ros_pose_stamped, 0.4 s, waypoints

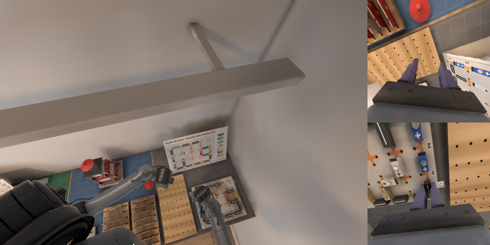R 276 -32 57, 0 0 -100, -73 68 0, 15. L 240 170 131, 0 0 -100, 96 26 0, 52. Base. Camera 216 35 1021, 42 26 -87, 54 -84 0
right_pose: {position: {x: 0.2763, y: -0.0320, z: 0.0567}, orientation: {x: -0.401, y: 0.916, z: 0.002, w: 0.001}}
right_gripper: {position: 0.0149}
left_pose: {position: {x: 0.2399, y: 0.1704, z: 0.1313}, orientation: {x: 0.606, y: 0.795, z: 0.000, w: 0.000}}
left_gripper: {position: 0.0520}
base: {forward: 0.0000, left: 0.0000, turn_left: 0.000}

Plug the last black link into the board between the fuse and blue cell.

right_pose: {position: {x: 0.2753, y: -0.0321, z: 0.0506}, orientation: {x: -0.400, y: 0.916, z: 0.003, w: 0.001}}
right_gripper: {position: 0.0000}
base: {forward: -0.0001, left: 0.0000, turn_left: 0.000}
